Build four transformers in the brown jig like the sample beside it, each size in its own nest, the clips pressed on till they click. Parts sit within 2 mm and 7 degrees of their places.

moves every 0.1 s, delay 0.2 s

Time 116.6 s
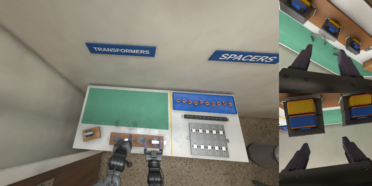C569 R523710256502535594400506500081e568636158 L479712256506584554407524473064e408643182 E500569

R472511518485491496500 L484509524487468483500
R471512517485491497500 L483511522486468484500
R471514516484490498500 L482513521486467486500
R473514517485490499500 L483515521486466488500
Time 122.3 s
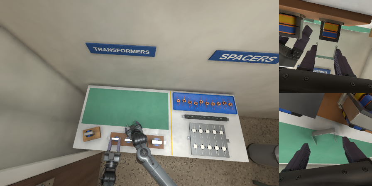C569 R487723273475586544413500450081e552646182 L461711252507518598400500507044e425632157 E500569

R500514500
R500512500
R500509500
R501506500500500500460
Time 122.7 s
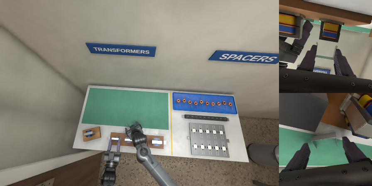C569 R487728273475586544413500450081e552646184 L461711252507518598400500507044e425632157 E500569

R501502500500500500460
R500501500500500500460
hold
R499500499500500500460
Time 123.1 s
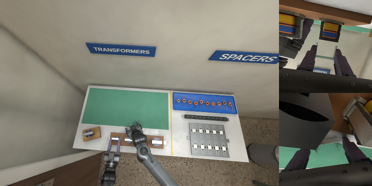C569 R487730273475586544413500450081e551646185 L461711252507518598400500507044e425632157 E500569

R500500500500500500460
R500500500499500500490
R500500500499500500490
R500499500500500500490
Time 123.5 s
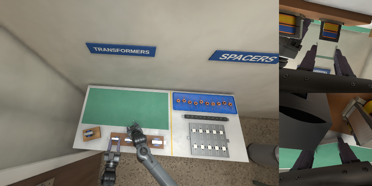C569 R487730273475586544413500451058e551646185 L461711252507518598400500507044e425632157 E500569

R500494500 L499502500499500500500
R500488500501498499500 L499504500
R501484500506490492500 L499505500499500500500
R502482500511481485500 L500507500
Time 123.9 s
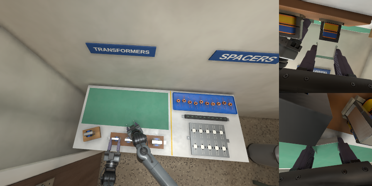C569 R487729273475587543413500451058e551646184 L461712252507518598400500507044e425632157 E500569

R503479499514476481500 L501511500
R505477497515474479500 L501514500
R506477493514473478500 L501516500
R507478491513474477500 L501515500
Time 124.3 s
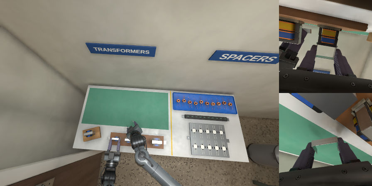C569 R488722273479585549426519435058e559648187 L461714251507519598400500507044e426634158 E500569

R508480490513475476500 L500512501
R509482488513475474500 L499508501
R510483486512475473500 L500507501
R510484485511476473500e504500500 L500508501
